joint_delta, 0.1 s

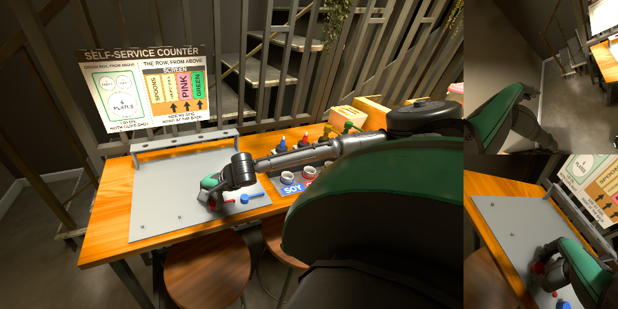R joints 36 88 -63 128 36 -47 64, 392 -311 33, -1 1 -100, 100 -3 -1, 20, tips 16 28 124, 24 63 125, 6 63 125, -10 40 64, -21 39 58. L joints 22 118 24 99 118 -92 19, 326 375 537, 0 0 -100, -100 0 0, 96, tips 15 12 123, 21 -106 124, 4 -106 125, -13 -107 122, -28 -104 102. Torso joints 398. Base. Head -45 36. Camera 67 -62 523, 57 -57 -59, -71 -71 1

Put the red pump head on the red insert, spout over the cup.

R509527513523517489513485t501514496i499492498m500492497r500500497l501500498 L501500500500500500500500 B500500500
